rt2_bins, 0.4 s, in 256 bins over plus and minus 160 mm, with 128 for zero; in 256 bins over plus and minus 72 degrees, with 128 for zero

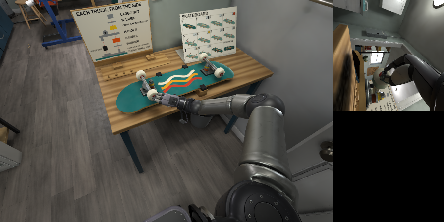R 587 -193 107, 85 38 -36, -4 74 67, 4, tips 13 27 105, 14 50 106, 6 38 53, -9 36 46. Base. Head -25 52. Camera 119 -34 636, 56 -26 -79, -42 -91 0

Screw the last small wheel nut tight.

0 128 130 127 58 125 129 209 128 123 128 127 134 128 128 128 131 128 126 131 128 128 128 128 128
